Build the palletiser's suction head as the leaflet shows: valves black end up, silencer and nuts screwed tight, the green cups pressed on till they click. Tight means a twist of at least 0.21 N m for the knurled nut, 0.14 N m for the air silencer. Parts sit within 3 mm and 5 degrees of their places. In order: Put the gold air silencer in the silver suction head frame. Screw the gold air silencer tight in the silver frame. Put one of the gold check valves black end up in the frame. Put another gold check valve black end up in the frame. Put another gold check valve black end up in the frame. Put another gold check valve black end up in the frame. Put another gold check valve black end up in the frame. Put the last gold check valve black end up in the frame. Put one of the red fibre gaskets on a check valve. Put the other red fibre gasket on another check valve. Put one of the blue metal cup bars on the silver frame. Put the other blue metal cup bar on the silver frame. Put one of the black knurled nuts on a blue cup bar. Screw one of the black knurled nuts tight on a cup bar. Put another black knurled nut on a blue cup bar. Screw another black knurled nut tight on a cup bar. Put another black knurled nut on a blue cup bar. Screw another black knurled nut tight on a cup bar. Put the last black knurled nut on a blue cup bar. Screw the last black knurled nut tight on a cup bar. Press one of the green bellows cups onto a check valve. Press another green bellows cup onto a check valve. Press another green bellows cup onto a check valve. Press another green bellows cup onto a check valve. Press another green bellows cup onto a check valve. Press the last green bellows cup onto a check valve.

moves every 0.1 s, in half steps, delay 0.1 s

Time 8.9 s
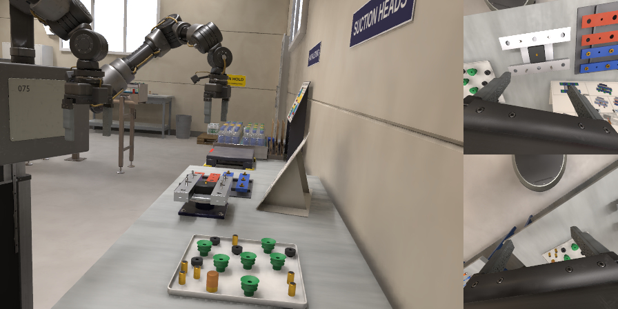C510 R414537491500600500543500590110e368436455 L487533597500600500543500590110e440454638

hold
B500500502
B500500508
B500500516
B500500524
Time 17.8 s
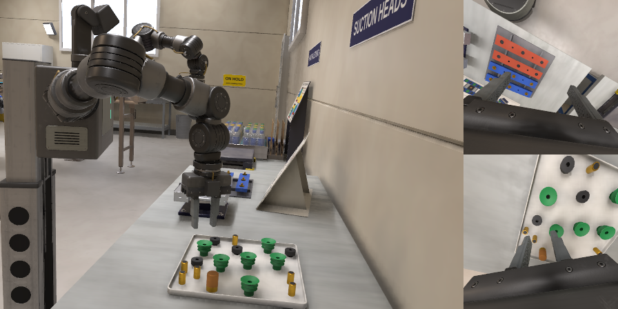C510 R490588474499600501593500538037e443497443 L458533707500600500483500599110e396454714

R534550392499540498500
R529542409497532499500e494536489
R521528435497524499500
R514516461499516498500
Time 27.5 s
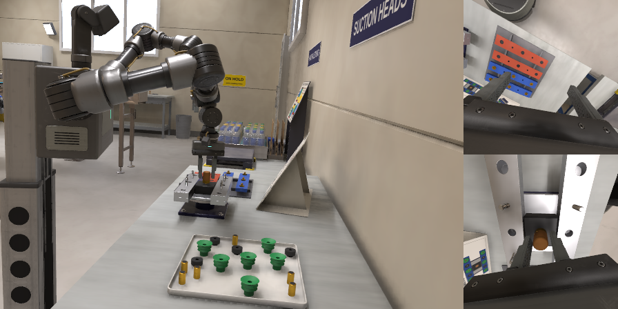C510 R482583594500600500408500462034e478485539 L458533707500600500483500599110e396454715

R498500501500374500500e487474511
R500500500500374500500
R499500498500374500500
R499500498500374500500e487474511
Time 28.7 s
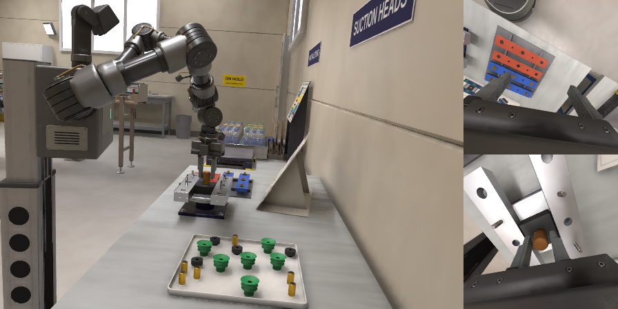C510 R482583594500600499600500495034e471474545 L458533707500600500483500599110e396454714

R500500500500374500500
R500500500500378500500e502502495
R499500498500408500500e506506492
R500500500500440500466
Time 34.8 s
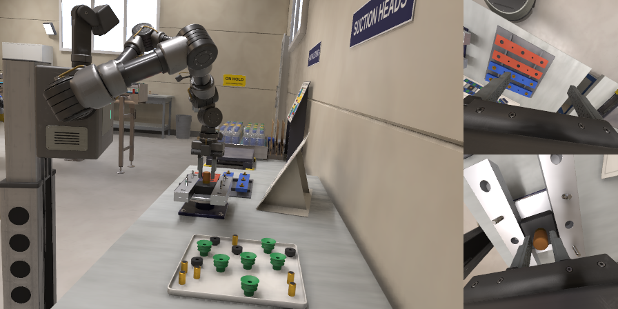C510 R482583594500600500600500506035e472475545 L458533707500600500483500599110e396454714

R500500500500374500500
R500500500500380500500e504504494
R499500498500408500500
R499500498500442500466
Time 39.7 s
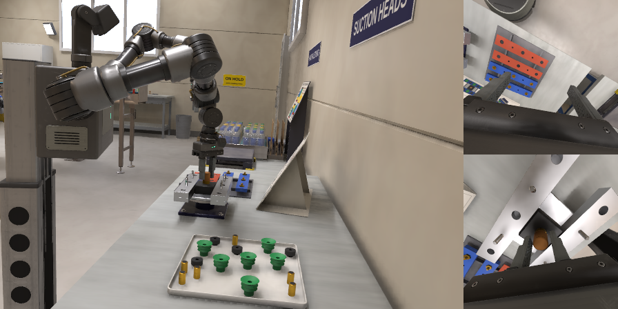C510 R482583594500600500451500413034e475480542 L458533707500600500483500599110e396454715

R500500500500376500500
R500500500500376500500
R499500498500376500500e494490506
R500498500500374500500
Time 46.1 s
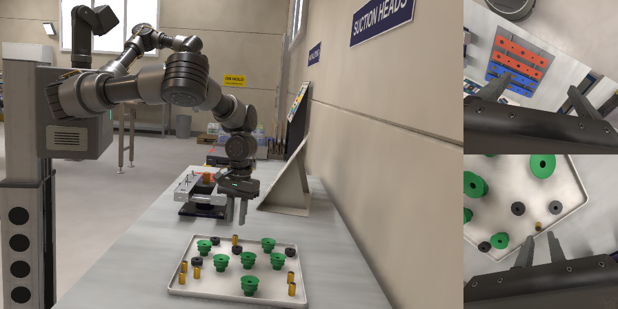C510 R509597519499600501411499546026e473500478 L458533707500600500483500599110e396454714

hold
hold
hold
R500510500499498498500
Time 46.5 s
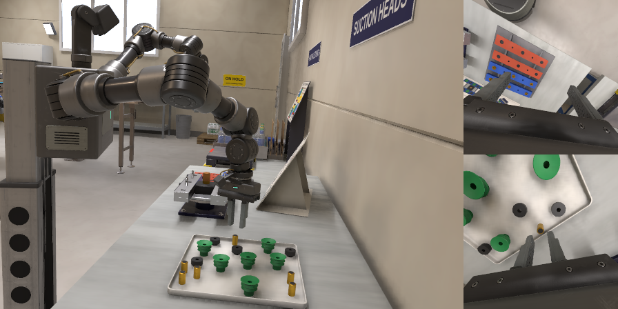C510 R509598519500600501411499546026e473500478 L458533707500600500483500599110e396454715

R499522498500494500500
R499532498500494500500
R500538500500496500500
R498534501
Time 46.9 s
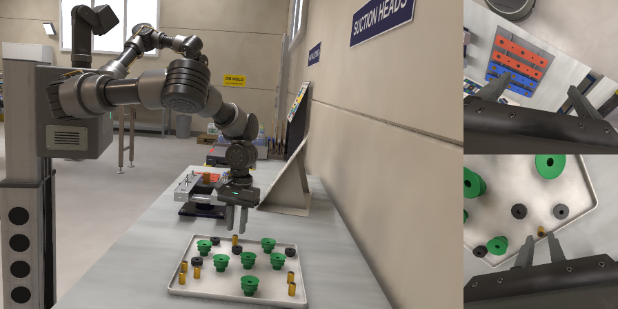C510 R509604519500600500410500543026e474503478 L458533707500600500483500599110e396454715

R500522500500500500474
R500510500
hold
hold
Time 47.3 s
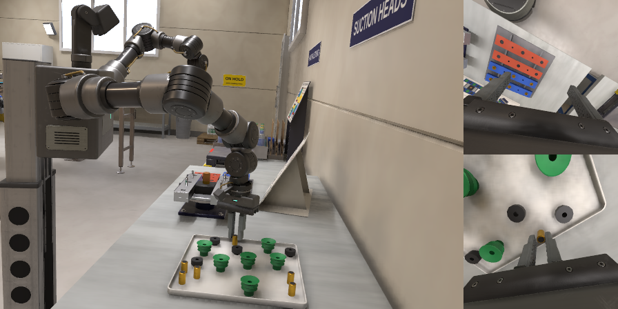C510 R509607519500600500410500543015e475505479 L458533707500600500483500599110e396454715

R500496500
R499480503
R498460513500498500500
R496440548500496500500
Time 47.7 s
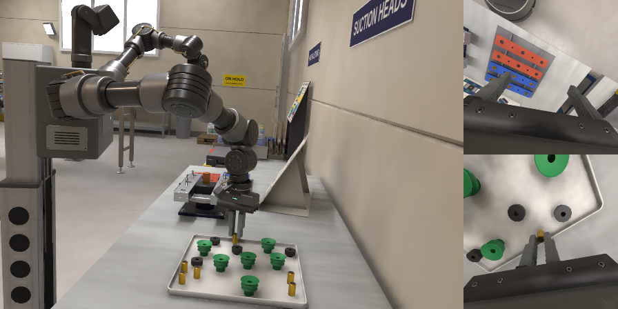C510 R509603520500600501410500543015e474503478 L458533707500600500483500599110e396454715

R492430584500494500500e516456552
R491428607500494500500e520448574
R488432617498494501500
R488438621498494501500
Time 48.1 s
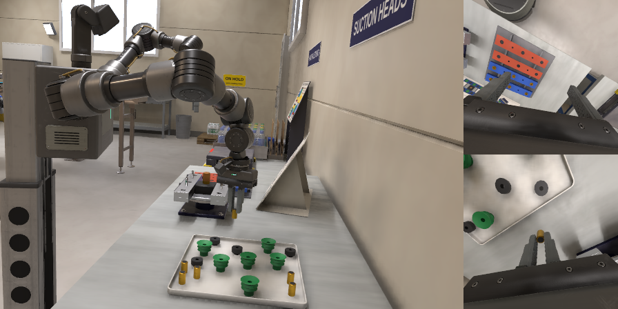C510 R507589539500600500408500539015e478494492 L458533707500600500483500599110e396454714

R489442623500494500500
R490452622502492499500
R490458627502492499500e508474607
R487466632501492502500e504478618
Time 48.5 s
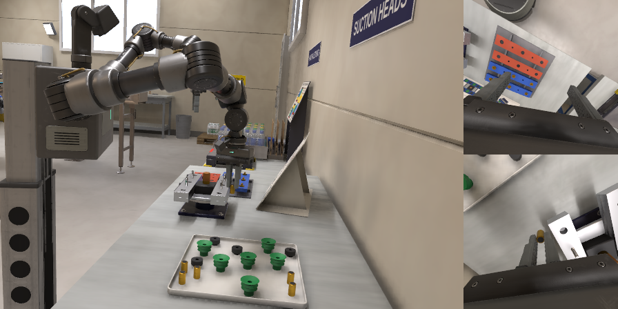C510 R504578565500600500406500534015e480488513 L458533707500600500483500599110e396454714

R487472632500492500500e497484622
R488476634500492500500
R488478634502492499500
R487484632502492499500
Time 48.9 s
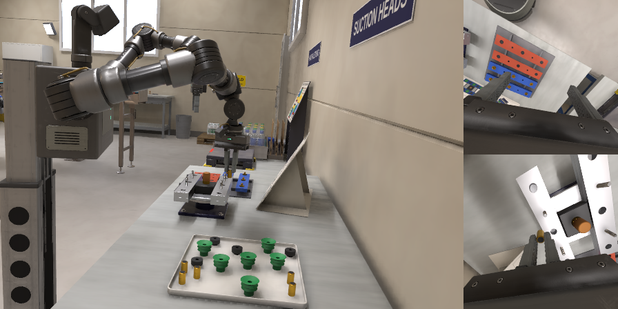C510 R502573593499600500404500529015e478486538 L458533707500600500483500599110e396454714

R488496627500492500500
R490520614500494500500
R492540592501496497500
R497542556501496497500
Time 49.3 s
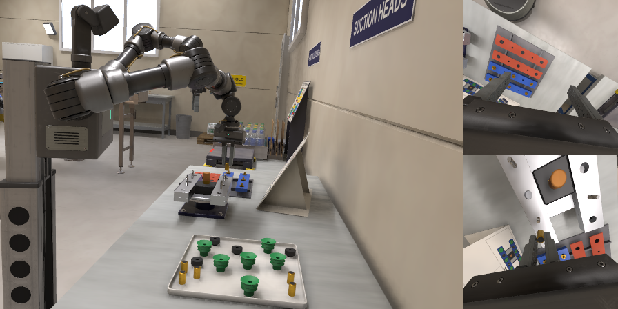C510 R499576616499600500403500525015e471491563 L458533708500600500483500599110e396454714

R499534526
R500518506
hold
hold
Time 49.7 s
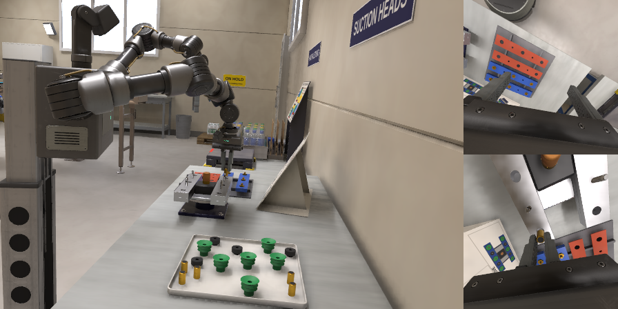C510 R499580620500600500403500524015e470495567 L458533707500600500483500599110e396454714

hold
R502508499
R503516501
R503522501e499510504
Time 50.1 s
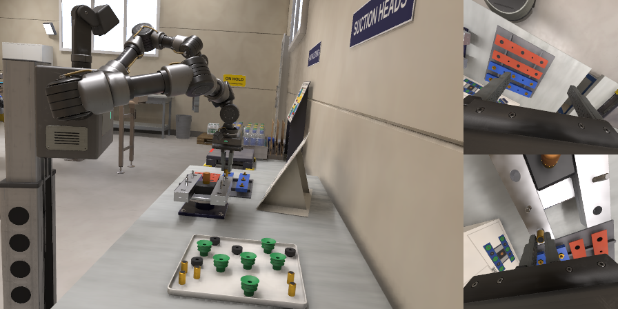C510 R499582620500600500403500524015e470496567 L458533707500600500483500599110e396454714

R500524500e501512504
R499524498e503512501
R500520500
R500512500
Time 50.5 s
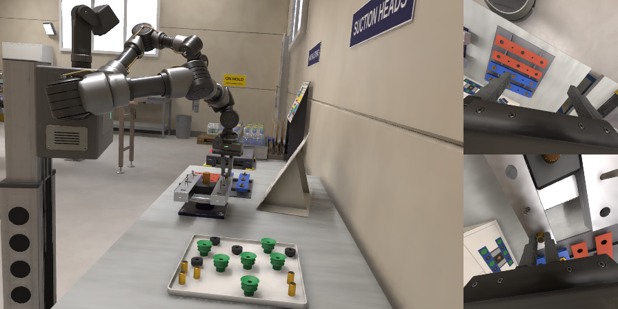C510 R499587620500600500403500524015e470499568 L458533707500600500483500599110e396454714

hold
hold
hold
R499502498500500500512
hold
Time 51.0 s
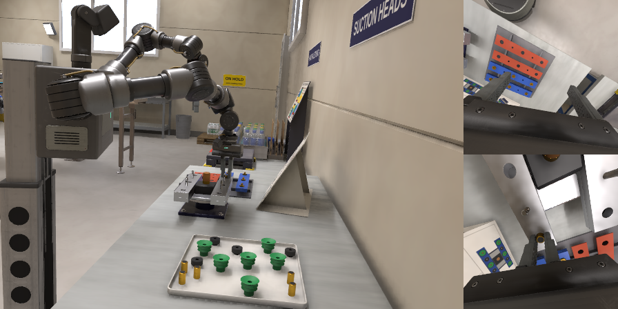C510 R499587620500600500403500524020e470499568 L458533707500600500483500599110e396454714

hold
hold
R500496500
R501480496
R498460484
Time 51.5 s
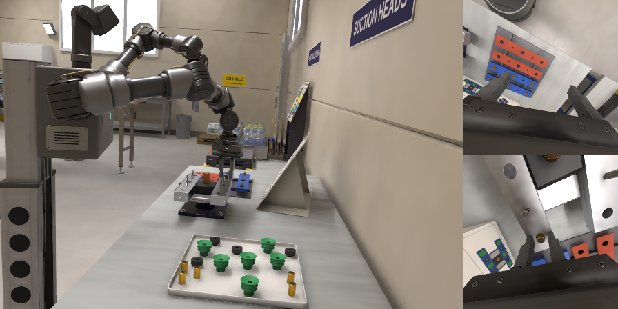C510 R499586620500600500403500524027e471498567 L458533707500600500483500599110e396454714

R492448448500496500500
R487446411500494500500
R483464381501492502500e535452371
R480486367501490502500e530466364
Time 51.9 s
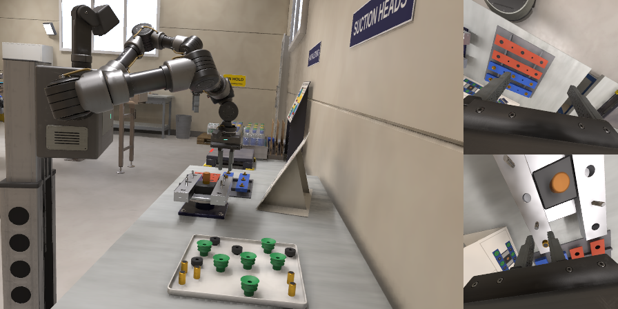C510 R497577605501600500402501520027e476488549 L458533707500600500483500599110e396454714

R479502363501490502500
R480506367501490502500
R480510365498490501500
R480514365498490501500e496498374
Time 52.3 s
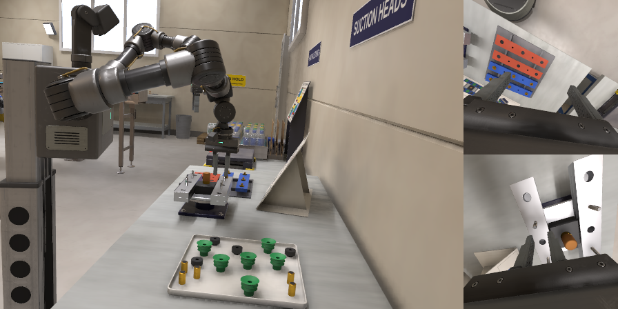C510 R493577577501600501401501513027e480486520 L458533707500600500483500599110e396454715

R480520365499492503500e488502377
R480522367499492503500e482508379
R478524368498490501500e476514379
R478526368500490500500e465514379
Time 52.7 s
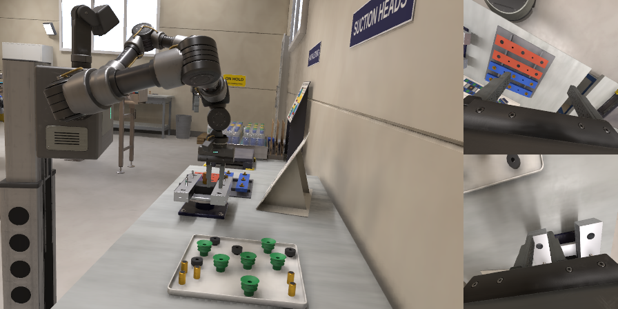C510 R490582549500600500400500506027e477487494 L458533707500600500483500599110e396454715

R479528369500492500500
R481526369498492501500
R481526369498490501500
R481526369498490501500
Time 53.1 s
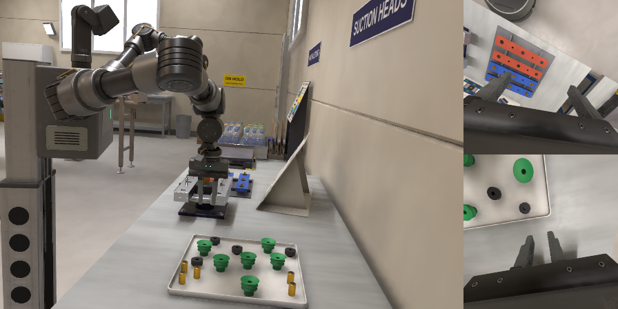C510 R486587522500600500400500500027e467492470 L458533707500600500483500599110e396454714

R481526369500490500500e425528397
R482526371500492500500e420528405
R481526369500492500500e413532410
R480526371498490501500
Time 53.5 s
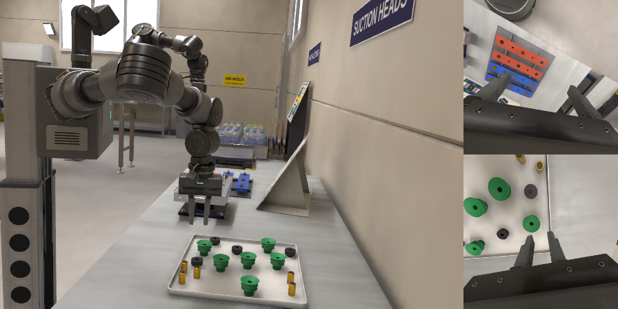C510 R482593495500600501400500493027e450499449 L458533707500600500483500599110e396454714

R481524381498492501500
R485520399497494499500
R489514427497494499500
R493508456
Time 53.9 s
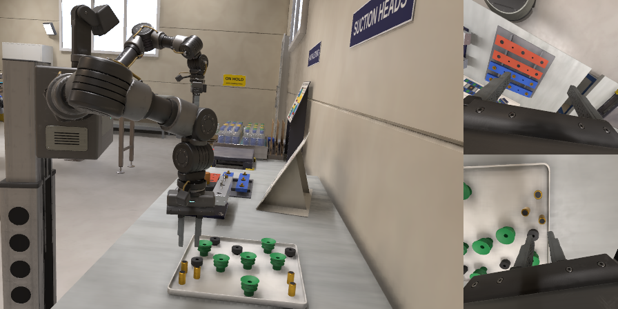C510 R479597474500600500401500488027e436506438 L458533707500600500483500599110e396454714

R497504480
R500500494500500500500
hold
hold
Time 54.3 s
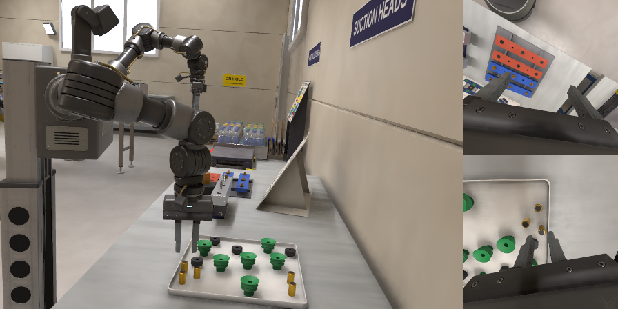C510 R479598471500600500401500487027e434507437 L458533707500600500483500599110e396454714

hold
R499510503500496500500
R498522505500492500500
R497534503500492500500
R499538503500494500500e507524502
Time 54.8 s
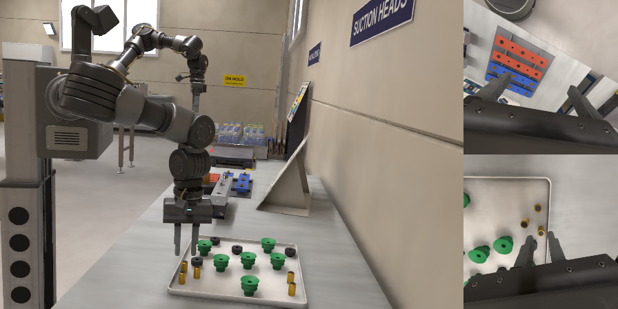C510 R479602472500600500401500483027e435508437 L458533707500600500483500599110e396454714

R500534500e504524499
R500524500500498500473e504516501
R500510500e499506498
hold
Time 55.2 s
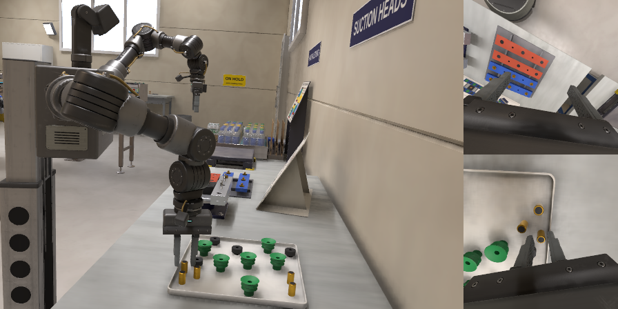C510 R479607472500600500402500481015e436511437 L458533707500600500484500599110e396454715

hold
R500498500
R499484504
R500466517
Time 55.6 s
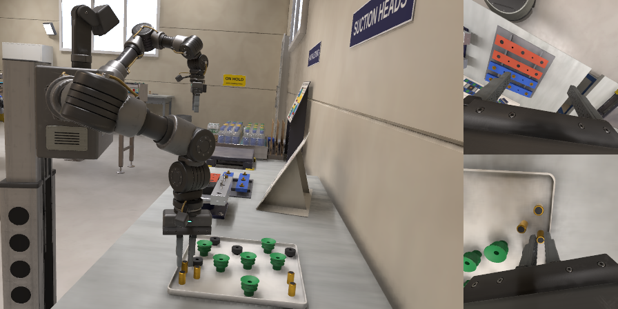C510 R478606472500600500402500481015e436511437 L458533707500600500483500599110e396454714

R497458552
R495460589500498500500
R495462612500496500500
R494464621e576462558
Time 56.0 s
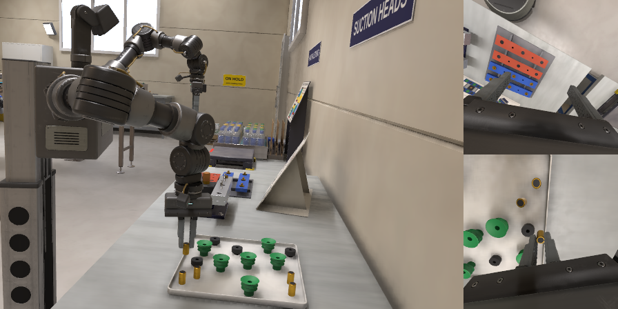C510 R478597487500600500402500480015e444507442 L458533707500600500483500599110e396454714

R494466625501496502500
R494466625
R494466625501496502500
R493466623e575460597
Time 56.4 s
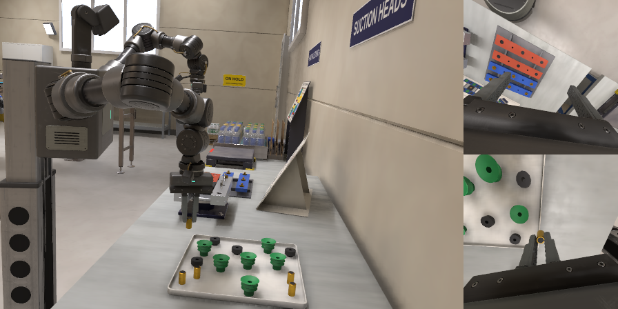C510 R476590513500600499403500478015e461499459 L458533707500600500483500599110e396454714

R494466625502496499500e568458607
R493466623500496500500e561460612
R493466623500496500500e552466617
R493464623e542466619
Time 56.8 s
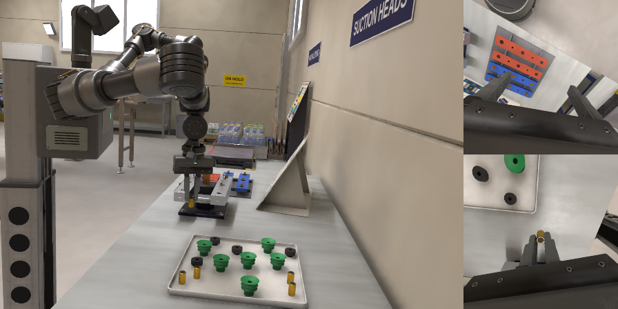C510 R474583539500600499403500475015e474491483 L458533707500600500483500599110e396454714

R493466623503496501500e531468618
R493466623503496501500
R495466623502496499500
R495470623500496500500
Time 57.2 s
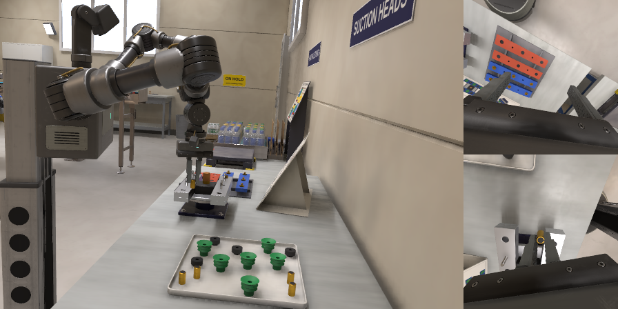C510 R473576564500600500404500473015e479485508 L458533707500600500483500599110e396454714

R494474625500496500500
R492480628e493484623
R492488628502496499500e486490622
R492494628e481498619
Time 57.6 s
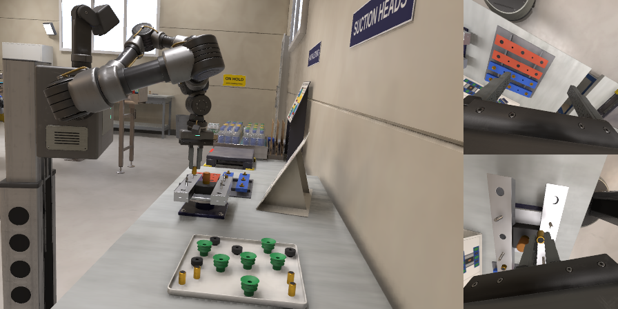C510 R471572590499600499404499471015e478482533 L458533707500600500483500599110e396454714

R492498628502496499500
R494506621
R496524603502496499500
R497542582
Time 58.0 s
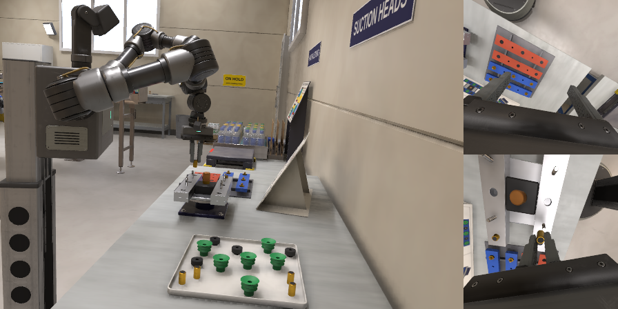C510 R469574615499600499405499468015e472485557 L458533707500600500483500599110e396454714

R498542549
R500530523
R502516506
hold
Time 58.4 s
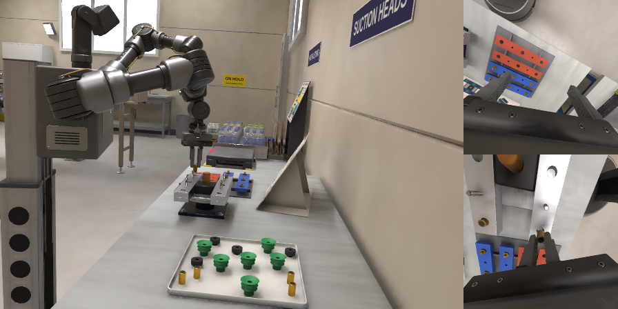C510 R469580623500600500405500468015e470490564 L458533707500600500483500599110e396454714

hold
hold
hold
R500508500
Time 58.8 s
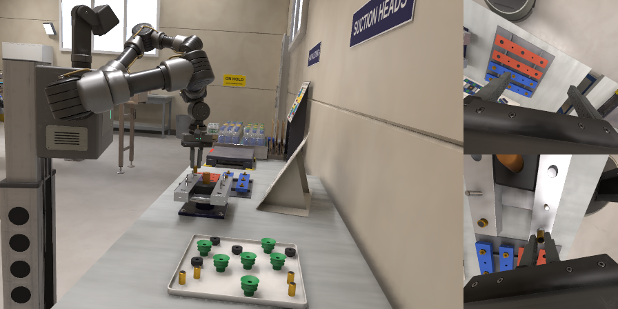C510 R469581622500600500405500468015e470490564 L458533707500600500483500599110e396454714

R500516500
R500522500
R500524500
R500522500
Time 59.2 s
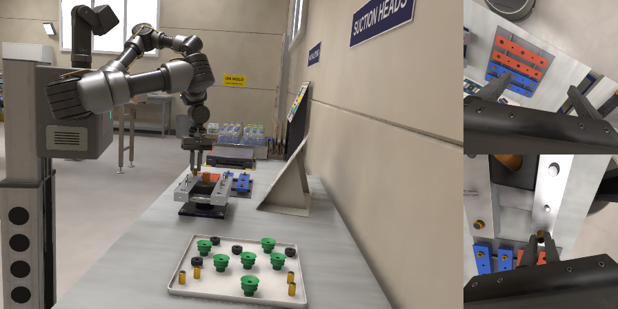C510 R469585622500600500405500468015e471493565 L458533707500600500483500599110e396454714

R499520498
R499512498
hold
R500500500
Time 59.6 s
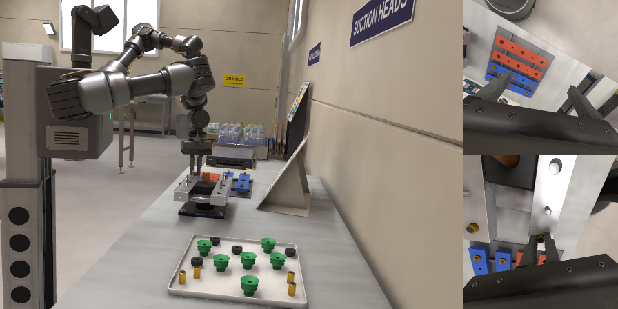C510 R469587622500600500405500468015e471495565 L458533707500600500483500599110e396454714

hold
hold
R500500500500500500512
hold
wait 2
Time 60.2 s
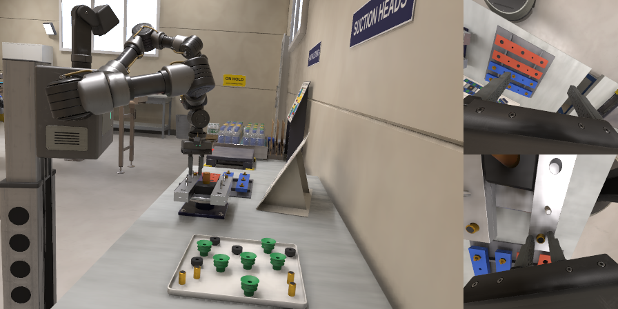C510 R469587622500600500405500468027e471495565 L458533707500600500483500599110e396454714

R499490496
R501474491e497474492
R503458467500498500500
R507446432
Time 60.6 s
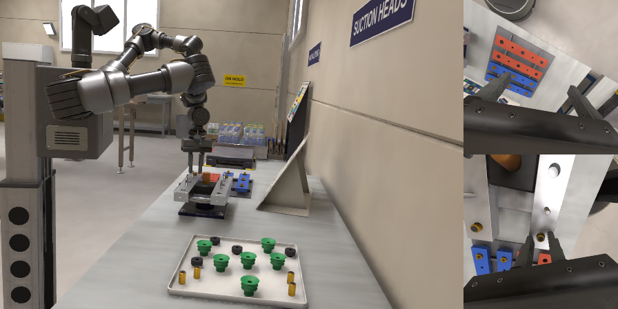C510 R469583620500600500406500467027e471491562 L458533707500600500483500599110e396454714

R511450399500498500500
R512466379500498500500
R513484370498496501500e525478379
R513494368498496501500e518486379
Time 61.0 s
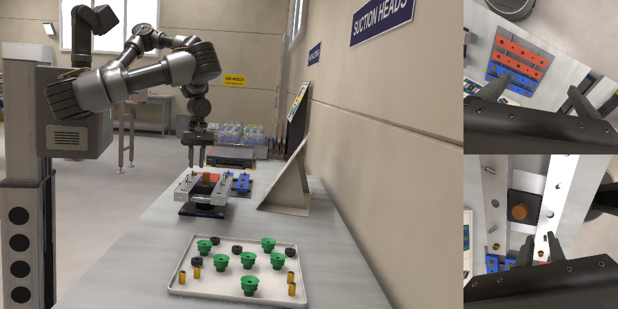C510 R472575597500600500406500465027e477484540 L458533707500600500484500599110e396454715

R513504370e513494376
R511516371500496500500e508506378
R511522371e503516376
R511524371499496503500e495518379
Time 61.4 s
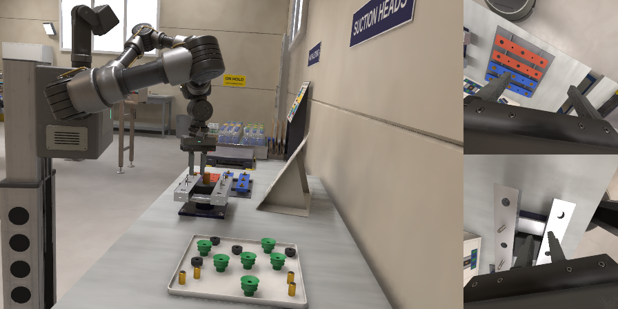C510 R475578571501600500407501463027e479485514 L458533707500600500483500599110e396454715

R514524372e486518378
R512524373498498501500e478522378
R513524374499496498500e468522380
R512524373e458522383
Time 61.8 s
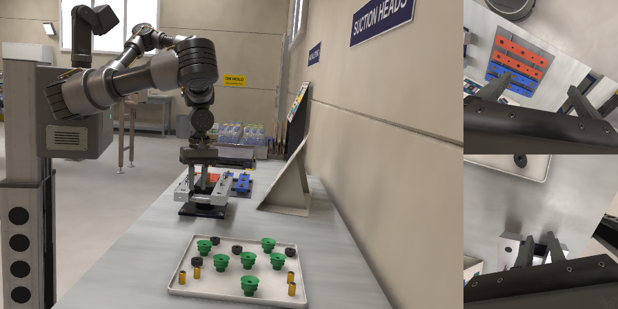C510 R478583544500600500408500461027e475489488 L458533707500600500483500599110e396454715

R512524373498496501500e452526383
R512524373e446530390
R512524373498498501500e437528395
R513524374499498498500e432526403
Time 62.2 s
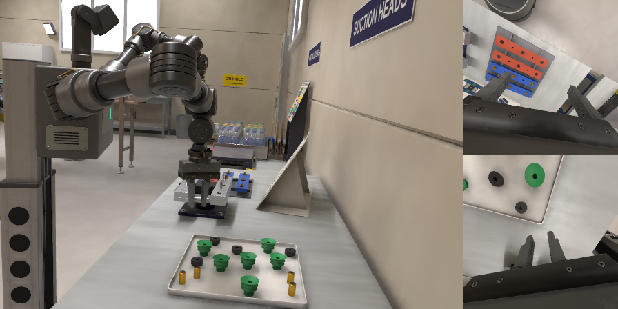C510 R481588518499600500409499459027e464495465 L458533707500600500484500599110e396454715

R513524374499496498500
R512524373
R512524373498496501500
R513524374
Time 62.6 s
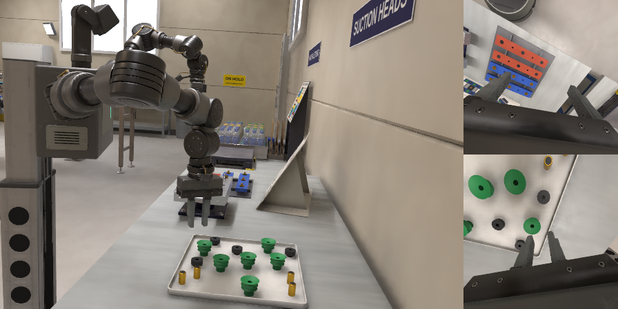C510 R484593492500600500410500456027e449502447 L458533707500600500483500599110e396454715

R512522379e442522455
R509520395499498498500e453514468
R510514420499496498500e467512478
R507508447
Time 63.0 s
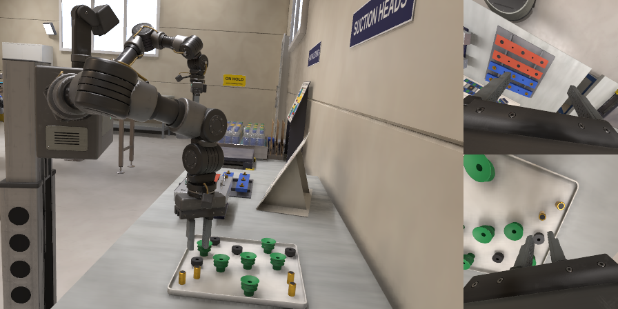C510 R486597470500600500411500455027e439506439 L458533707500600500483500599110e396454714

R504504471
hold
hold
hold
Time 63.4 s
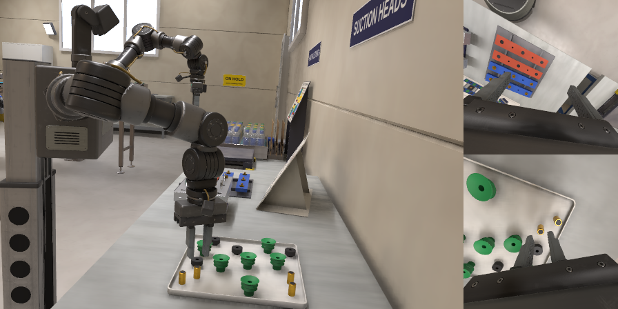C510 R486598466500600500411500454027e438507439 L458533707500600500483500599110e396454714

hold
R500510500500496500500
R500520500500494500500
R500532500500494500500
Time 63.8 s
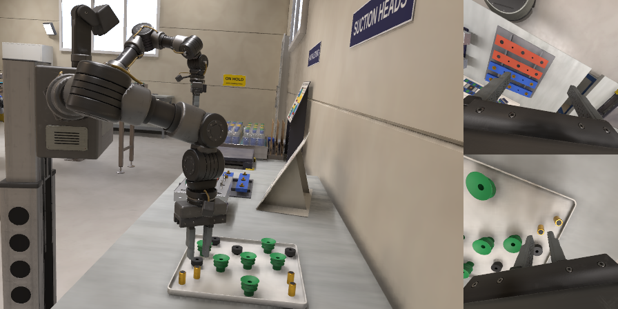C510 R486600466500600500412500452027e438507439 L458533707500600500483500599110e396454714

R502538499500496500500
R500534500
R500522500500498500473e502518499
R500510500
